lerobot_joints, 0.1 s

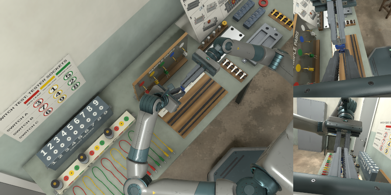R joints 43 26 -34 109 -72 52 138, 569 52 354, 0 100 0, 100 0 0, 6. L joints 72 42 -54 110 103 -79 -25, 568 79 308, -1 -66 -75, -100 0 1, 16. Torso joints 748. Base. Camera 185 508 1813, 30 -19 -94, -71 -70 -8
{"right_j1.pos": 43.5, "right_j2.pos": 25.6, "right_j3.pos": -34.2, "right_j4.pos": 109.2, "right_j5.pos": -72.1, "right_j6.pos": 51.6, "right_j7.pos": 138.0, "right_grip.pos": 5, "left_j1.pos": 72.2, "left_j2.pos": 41.5, "left_j3.pos": -54.2, "left_j4.pos": 110.0, "left_j5.pos": 102.6, "left_j6.pos": -79.1, "left_j7.pos": -24.5, "left_grip.pos": 13, "t1.pos": 748.1, "forward.pos": 0.0, "left.pos": 0.0, "turn_left.pos": 0.0}

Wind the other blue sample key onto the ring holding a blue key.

{"right_j1.pos": 43.5, "right_j2.pos": 25.6, "right_j3.pos": -34.2, "right_j4.pos": 109.2, "right_j5.pos": -72.1, "right_j6.pos": 51.6, "right_j7.pos": 138.0, "right_grip.pos": 0, "left_j1.pos": 83.9, "left_j2.pos": 33.9, "left_j3.pos": -62.7, "left_j4.pos": 107.1, "left_j5.pos": 98.7, "left_j6.pos": -94.1, "left_j7.pos": -15.9, "left_grip.pos": 13, "t1.pos": 748.1, "forward.pos": 0.0, "left.pos": 0.0, "turn_left.pos": 0.0}
